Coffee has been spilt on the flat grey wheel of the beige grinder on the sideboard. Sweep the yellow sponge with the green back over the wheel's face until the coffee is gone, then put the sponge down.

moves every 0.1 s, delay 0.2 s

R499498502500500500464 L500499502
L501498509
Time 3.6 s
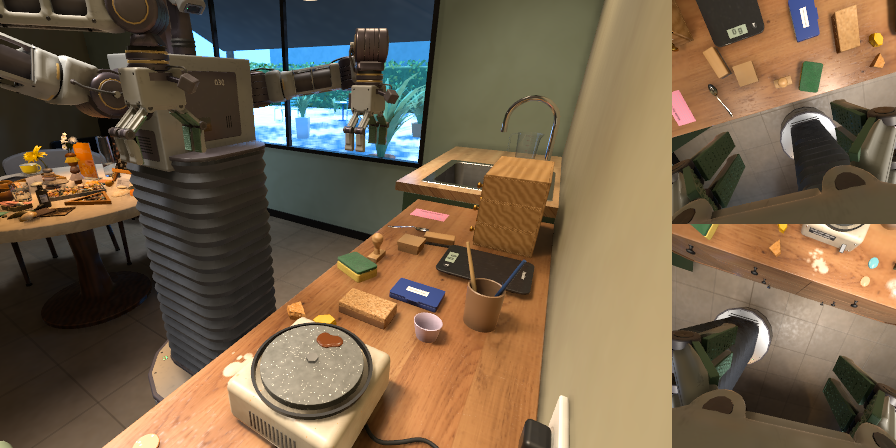C523 R424534403499600500448500415112e324476391 L521540466499600500447500415112e516494567

L503498520
L506497533
L508496543
L510496547
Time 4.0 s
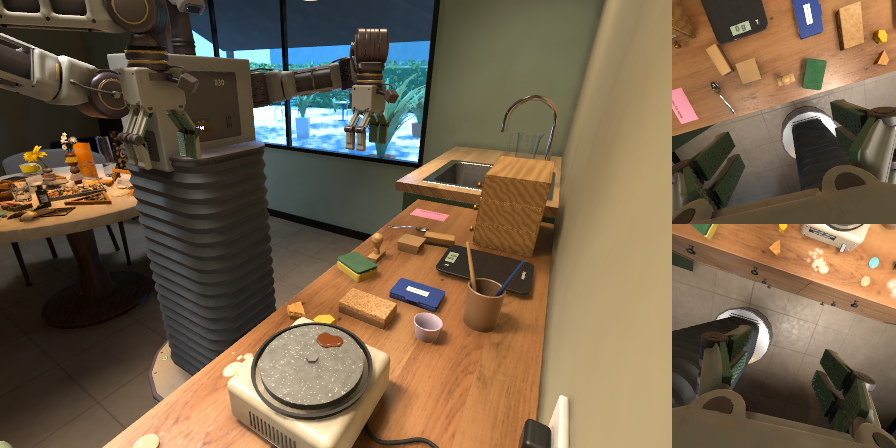C523 R424534403499600500448500415075e324476391 L522540473500600500447500415112e516495574

L510496548
L509497547
L509497547
L509497547e490502538
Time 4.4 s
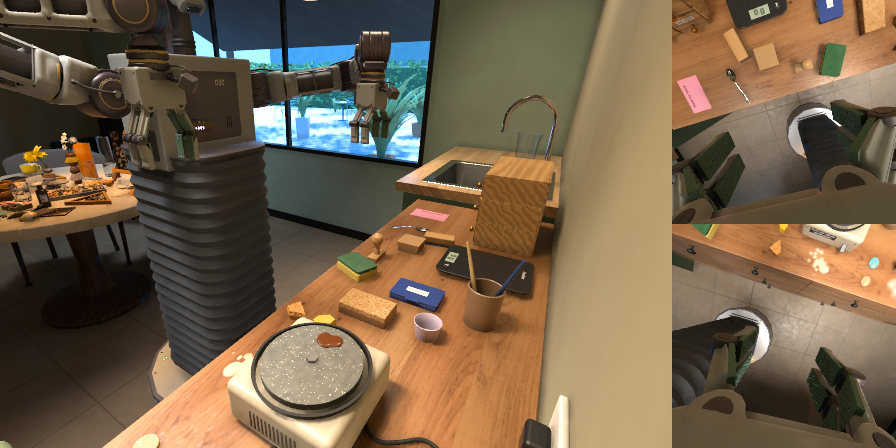C523 R424534404500600500448500415076e324477391 L526538493500600500447500415112e514497593

L510496547e488502538
R499499501 L508496541e488502533
L506497531
L503498519
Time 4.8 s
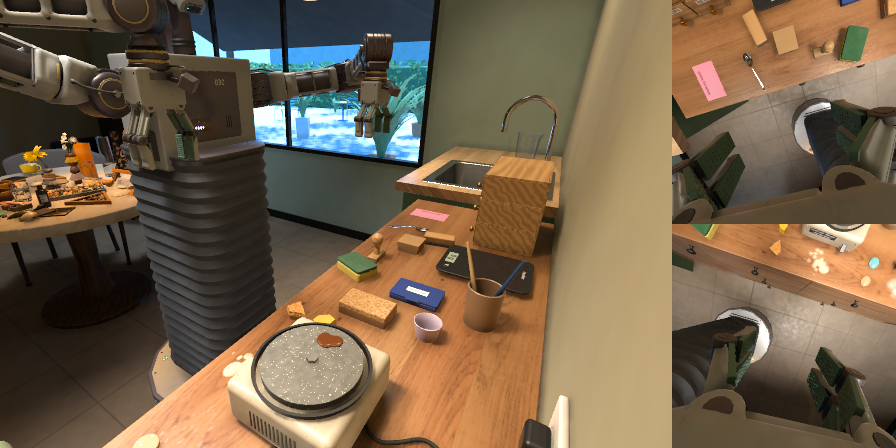C523 R424534404500600500448500415076e324476391 L530537512500600500447499415112e509498609

hold
hold
hold
hold
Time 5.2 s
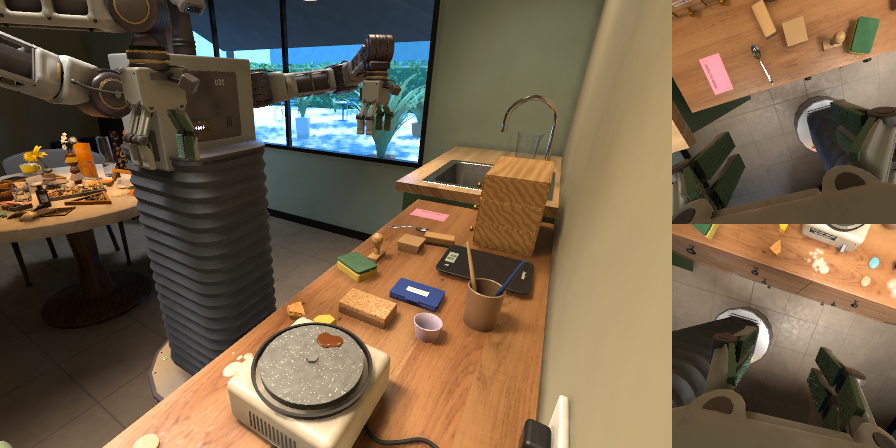C523 R424534404499600500448500415076e324476391 L531537516499600500447500415112e507499613

R498498501
R497497502 L498498502
L498497502
hold
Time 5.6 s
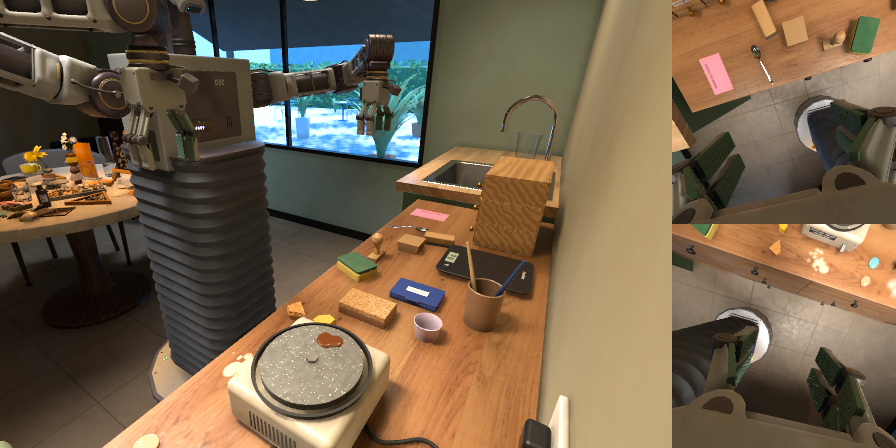C523 R424533404499600500448500415076e324477391 L531537516499600500447500415112e507499613

hold
hold
hold
hold
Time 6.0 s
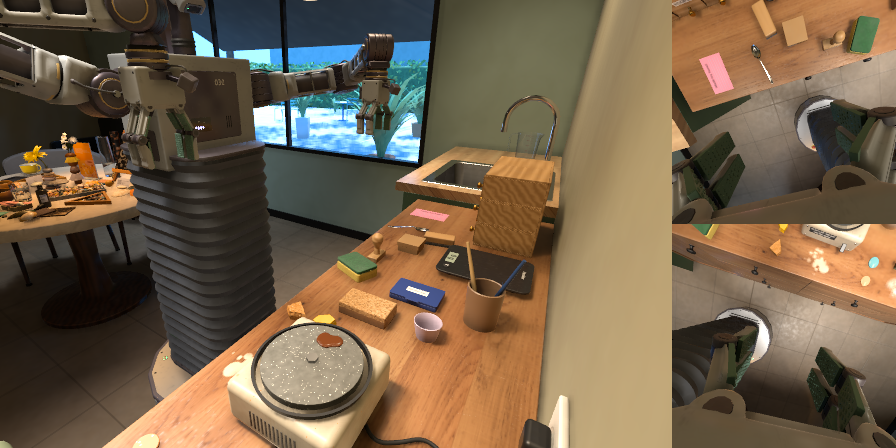C523 R424533404499600500448500415076e324477391 L531537516499600500447500415112e507499613

R499499499500501499500
R499499497500502499500
R499500495501502499500
R499500494501503499500
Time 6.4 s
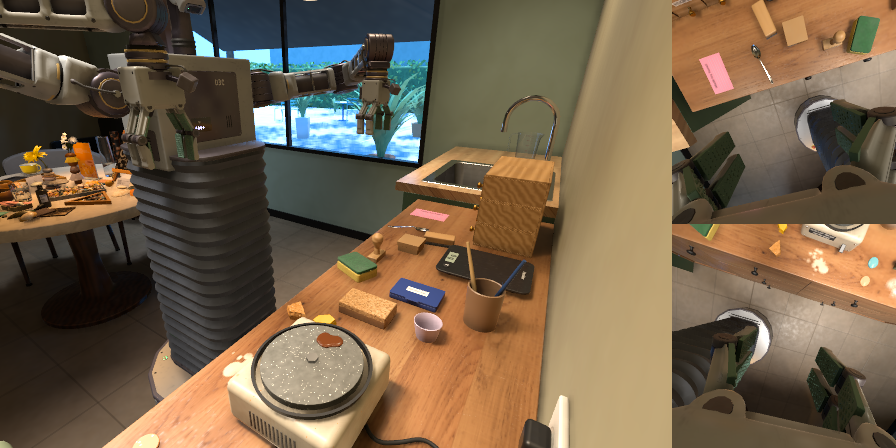C523 R424533403500600500447500415076e324478391 L531537516499600500447500415112e507499613

R499501493501504498500
R500501492501505497500
R500502490501505497500
R500503489502505498500
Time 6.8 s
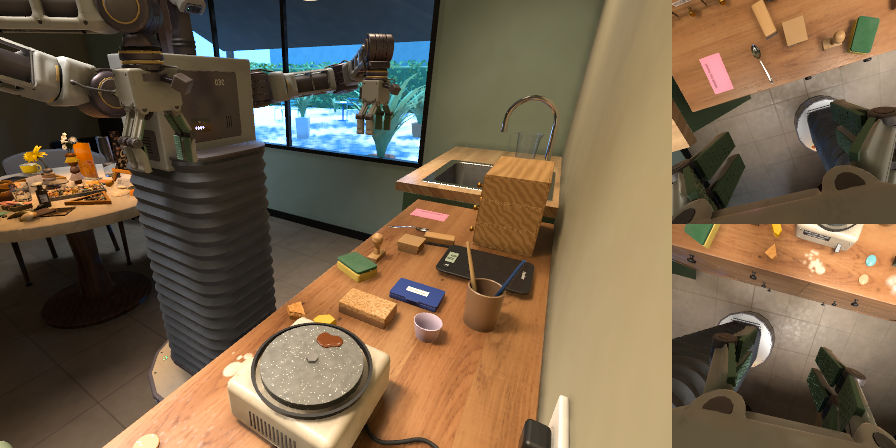C523 R425534400503600502442504418076e322482390 L531537516499600500447500415112e507499613

R500504488502506497500
R501505488502507497500
R501507487503507497500
R501508486503507497500
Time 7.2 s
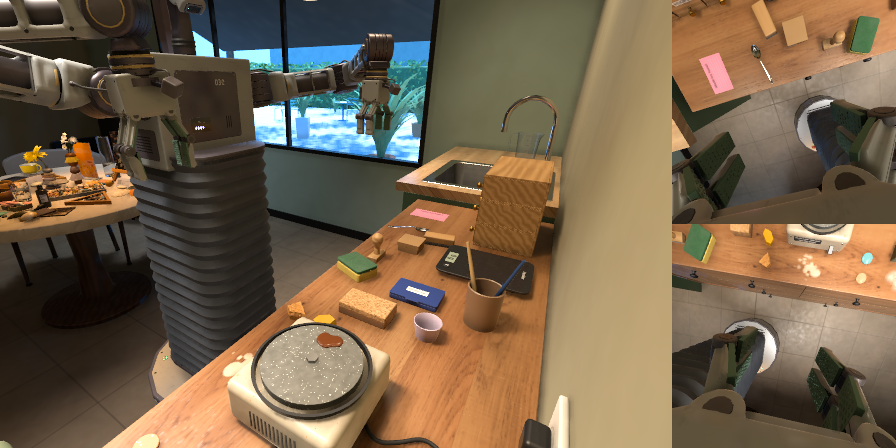C523 R426536395507600505436509424076e321489389 L531537516499600500447500415112e507499613

R501509486503508497500
R502511487503508497500
R503513487504508497500e503521496
R504514488504508497500e502524496
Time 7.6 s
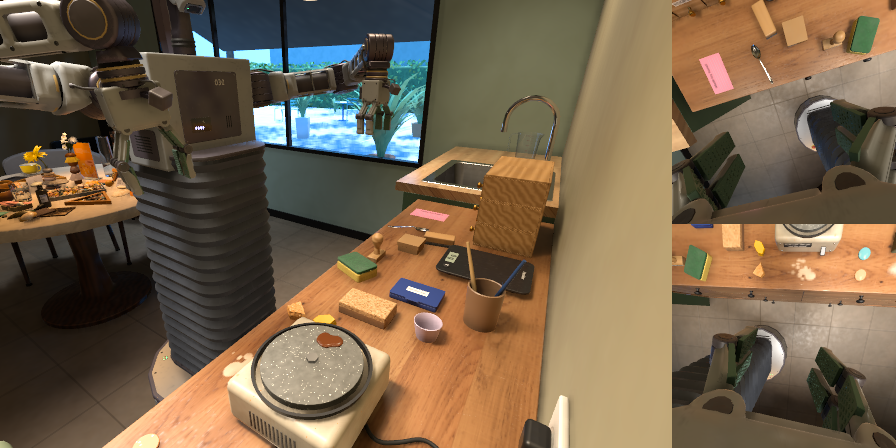C523 R427541389512599509428515432076e320497387 L531537516499600500447500415112e507499613

R505516489504508498500e504527497
R506518491504507498500e506531495
R508520492504507498500e509533495
R510521494504507498500e510533496
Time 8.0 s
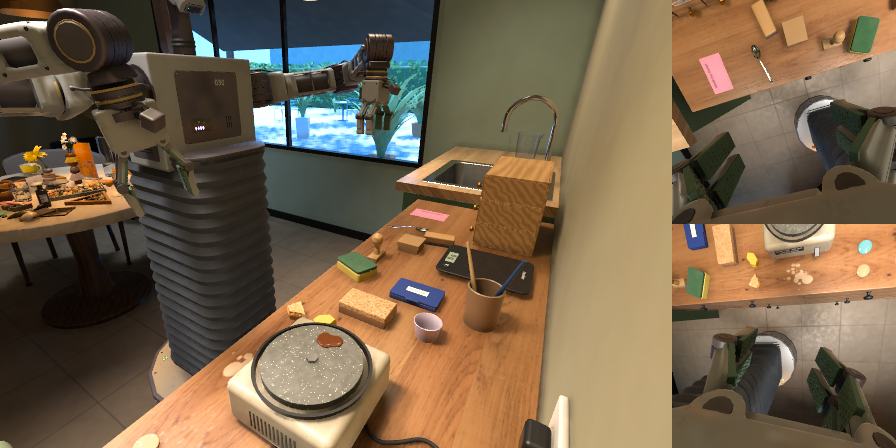C523 R431548384517598514422522441076e322507385 L531537516499600500447500415112e507498613

R513521496505507499500e515533495
R515523498505506499500
R518523501504505499500
R520524503504505500500e522534497
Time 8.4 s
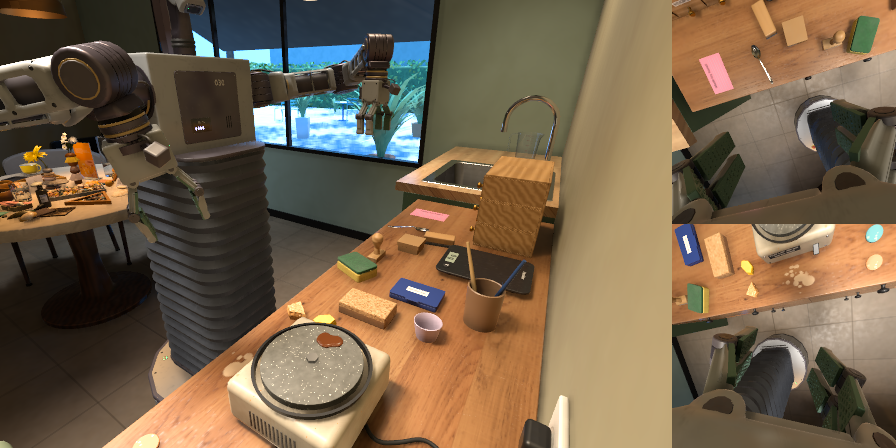C523 R437557381520596520417527451076e327519384 L531537516499600500447500415112e507499613

R522524506504504500500e526530497
R525524508504504501500e526529498
R526523511503503501500e528528499
R528522514502502501500e531525499
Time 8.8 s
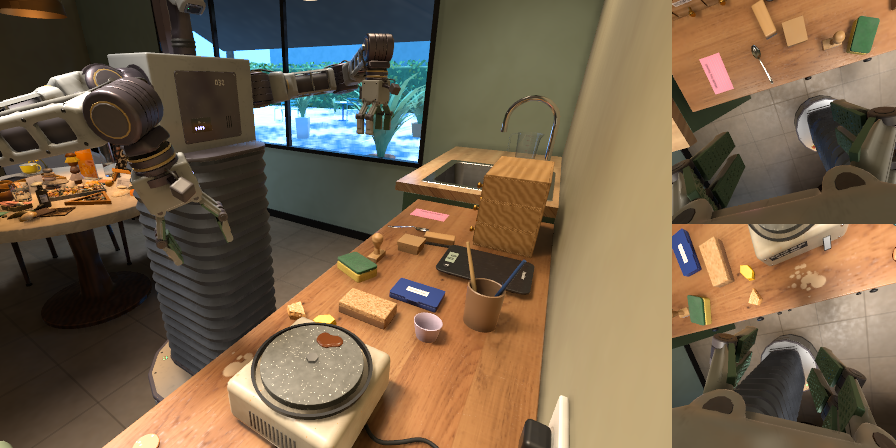C523 R446568383520595525414529458076e336532383 L531537516499600500447500415112e507499613

R529522516502502501500e533522500
R530521519501502502500e535520501
R531519521501501502500e536518502
R531517523500500502500e537516502
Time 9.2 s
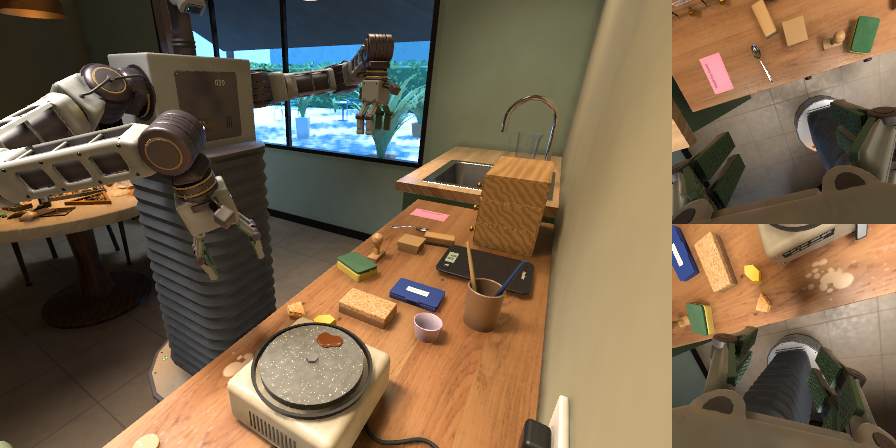C523 R459578390518595527412528462076e349541383 L531537516499600500447500415112e507499613

R531516524499499502500e537514503
R531514525498499502500e538511504
R531513526498499502500e538508505
R530511527497498502500e538507506 L499499501
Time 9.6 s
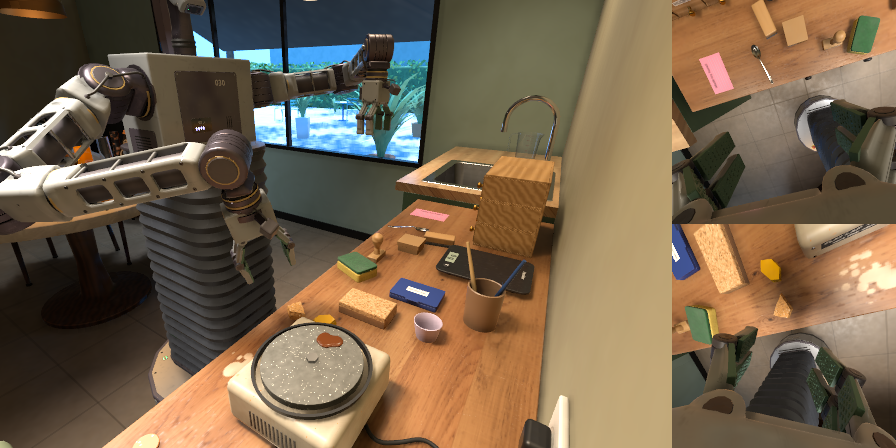C523 R472585400514595527411524460076e364547385 L531537516499600500447500415112e507499613

R529509527496498502500e538505507
R528508527495498502500e537503508
R526507527495498501500e536501509
R525505527494498501500e534499509
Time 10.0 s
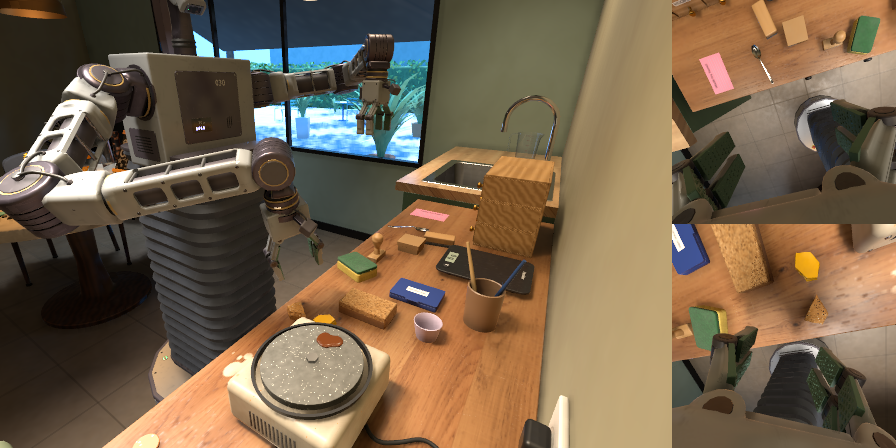C523 R485590411510597522412519457076e379549388 L531537517499600500447500415112e507499613

R524504525494498501500e535498510
R522503524494497501500e533497510
R520502523494497500500e531496510
R519500522493498500500e529494510
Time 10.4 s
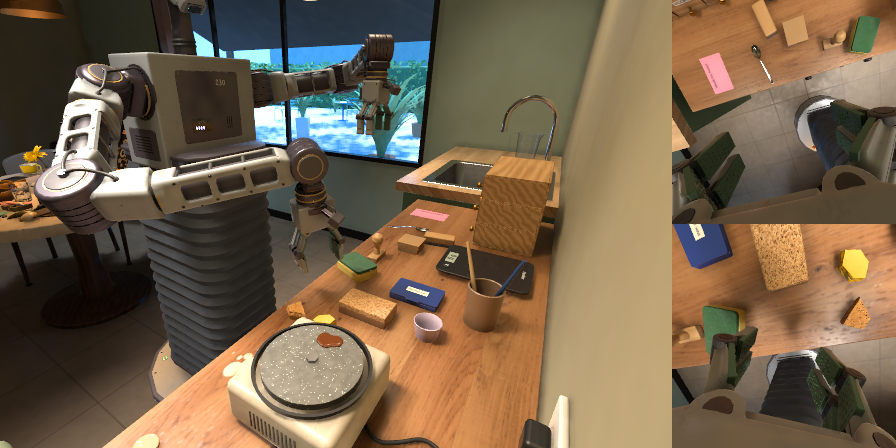C523 R495593422507599514413513452076e393548392 L531537517499600500447500415112e507499613

R518499520493498500500e528493511
R516499519493498500500e526493511
R515499517493498499500e524493511
R513498515493498499500e522494511
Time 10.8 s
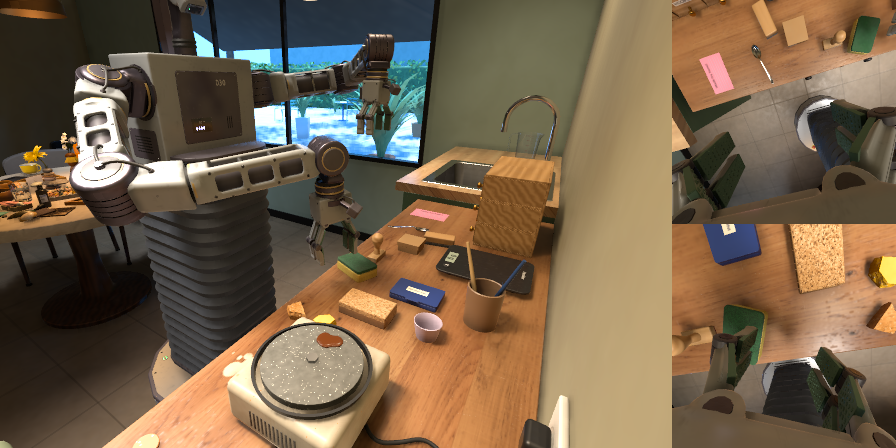C523 R503593431507600504415508448076e404545396 L531537517499600500447500415112e507499613

R512497514494498499500e520493510
R510498513495498499500e519494510
R509498511495498499500e516494509
R508497509495499499500e514494508
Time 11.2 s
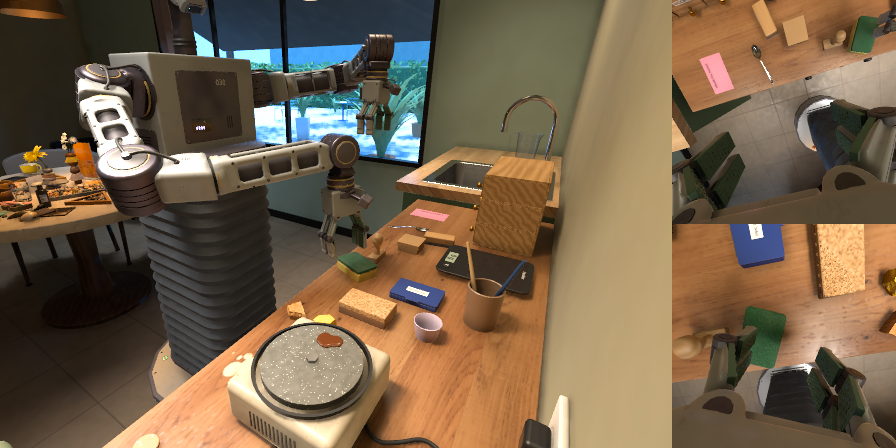C523 R509593438508600495416504445076e411542400 L531537517499600500447500415112e507499613

R507497508495499499500
R505497506496499499500
R504497506497499499500
R502498504
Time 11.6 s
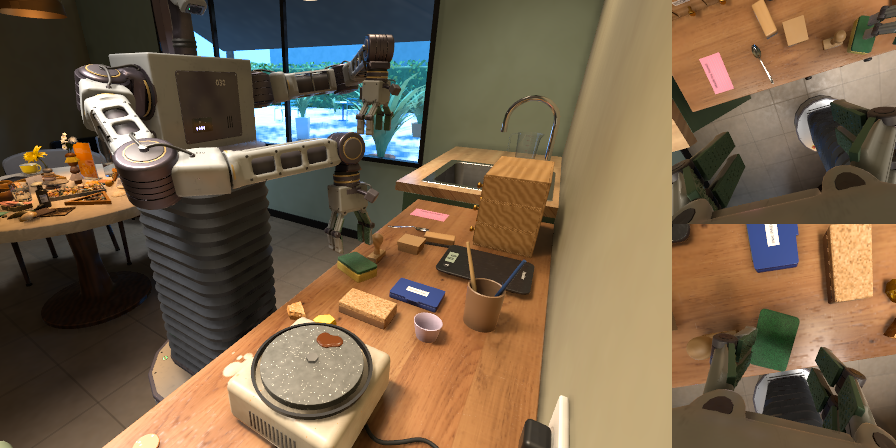C523 R512593441509599488417501444076e416540403 L531537517499600500447500415112e507499613

R501498503499500500500
R500498501499500500500
hold
hold
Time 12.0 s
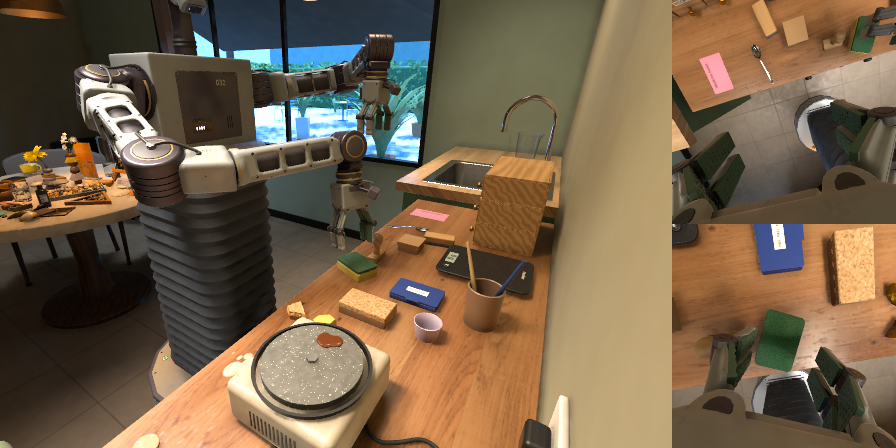C523 R514592443509599486418500443076e418540404 L531537517499600500447500415112e507499613

R499498500
hold
R500504499
R502515499499499499500
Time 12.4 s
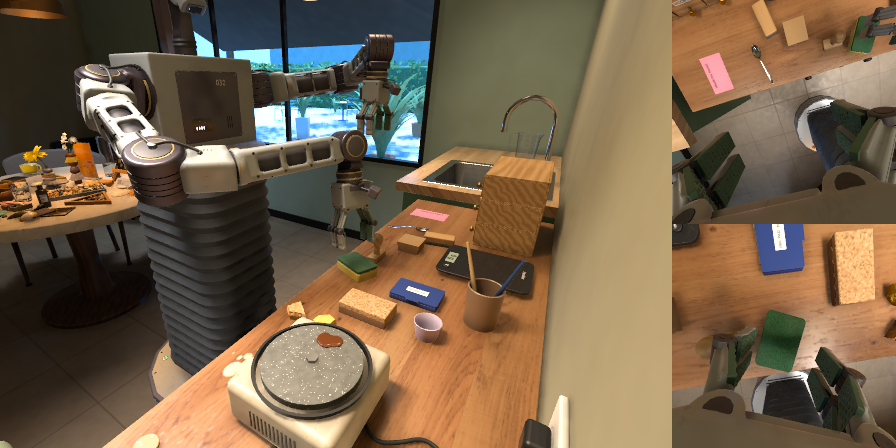C523 R514592443509599486418500443076e418540404 L531537517499600500447500415112e507499613

R503525498
R503528498499498499500
R503525496499499499500
R502519497
